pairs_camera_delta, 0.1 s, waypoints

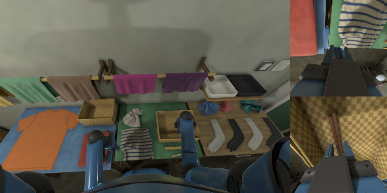R 260 267 887, 0 62 78, -5 -78 62, 34. L -201 352 745, 26 63 74, 96 -21 -16, 33. Base. Head -3 52. Camera 1684, 0 -62 -78

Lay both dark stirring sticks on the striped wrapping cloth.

R: position x=+1 y=+2 z=+2 rotation rx=+0.2 ry=+0.2 rz=-0.1 | L: position x=+0 y=+1 z=+0 rotation rx=+0.2 ry=-0.4 rz=+0.2 | base forward=+0 left=+0 turn_left=+0.0
